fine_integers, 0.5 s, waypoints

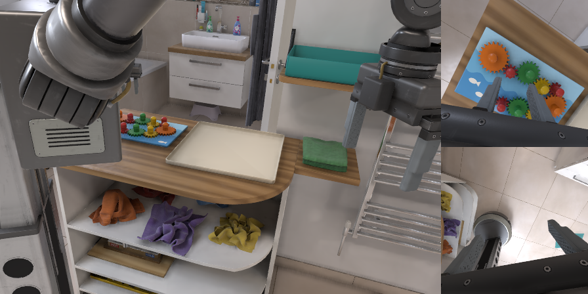R 476 -436 414, 0 0 -100, 0 -100 0, 110. L 178 692 167, 5 17 -98, 97 -26 1, 45. Base. Camera 140 -755 619, 28 85 -45, 96 -28 6
47636,-43628,41375,31414,0,7,11000,17800,69199,16748,-24046,-18462,-2155,4454,0,0,0

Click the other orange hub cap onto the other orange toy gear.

47616,-43615,41393,31419,0,9,11000,20405,66973,17613,-24940,-19134,1,4454,-1,2,-1
